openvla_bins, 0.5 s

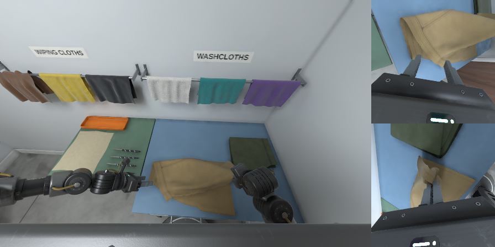R 233 244 613, 2 30 95, 49 83 -27, 3. L -198 292 683, 61 29 74, 75 11 -66, 58. Base. Head 0 50. Camera 1619, 0 -64 -77

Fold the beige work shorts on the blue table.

128 128 128 128 128 128 8 147 134 114 95 88 84 135 128 128 128 128 128
